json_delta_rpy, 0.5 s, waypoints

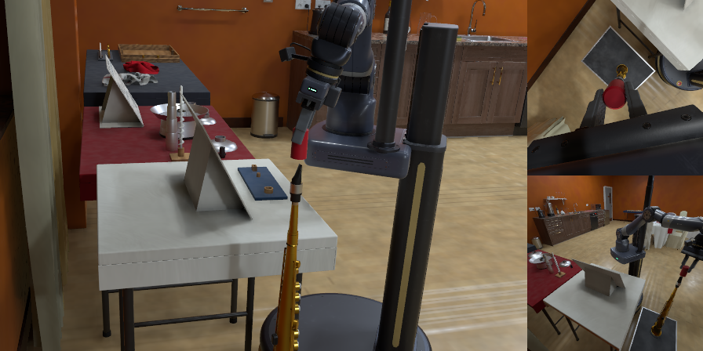R 68 641 334, 26 1 -97, 3 -100 0, 30. Base. Camera -177 1748 638, 26 -91 -33, -96 -29 5

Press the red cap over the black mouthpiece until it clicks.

{"arm": {"position": {"x": 0.0, "y": 0.0, "z": -3.6}, "rotation": {"roll": 0.0, "pitch": 0.1, "yaw": 0.0}, "grip": 0.00}, "base": {"forward": -0.2, "left": -0.1, "turn_left": 0.0}}
